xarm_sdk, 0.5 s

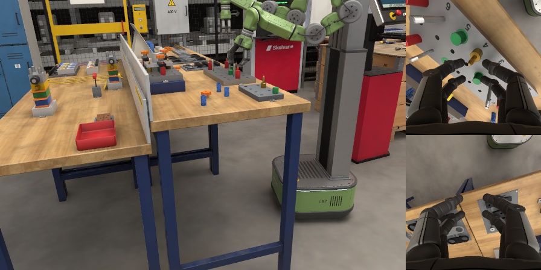R 511 -407 1070, 0 0 -100, 0 100 0, 36, tips 18 -26 146, 18 26 147, -18 26 147, -18 -26 147. L 498 107 956, 36 -7 -93, -76 56 -33, 31, tips 18 23 147, 18 -24 147, -18 -23 147, -18 23 146. Base. Camera 666 1796 1225, 1 -93 -37, -100 0 -4
right.set_servo_cartesian([510.8, -406.7, 1070.2, 179.9, -0.1, 180.0])
right.set_gripper_position(240)
right.move_thumb(18.4, -26.0, 146.5)
right.move_index(18.4, 25.6, 146.7)
right.move_middle(-18.4, 25.6, 146.7)
right.move_ring(-18.4, -25.6, 146.7)
left.set_servo_cartesian([497.9, 107.3, 955.8, -160.3, 8.7, -123.2])
left.set_gripper_position(208)
left.move_thumb(18.4, 23.3, 146.7)
left.move_index(18.4, -23.6, 146.6)
left.move_middle(-18.4, -22.8, 146.5)
left.move_ring(-18.4, 23.0, 146.4)
base.move(0.0, 0.0, 0.0)

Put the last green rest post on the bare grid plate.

right.set_servo_cartesian([510.8, -406.9, 1070.4, 180.0, -0.1, 180.0])
right.set_gripper_position(239)
right.move_thumb(18.4, -25.9, 147.0)
right.move_index(18.4, 25.9, 146.7)
right.move_middle(-18.4, 25.9, 146.7)
right.move_ring(-18.4, -25.9, 146.8)
left.set_servo_cartesian([509.2, 175.2, 1004.8, -163.5, 9.0, -122.6])
left.move_thumb(18.4, 23.4, 146.7)
left.move_index(18.4, -23.9, 146.7)
left.move_middle(-18.4, -23.5, 146.5)
left.move_ring(-18.4, 23.0, 146.2)
base.move(0.1, 0.0, 0.0)
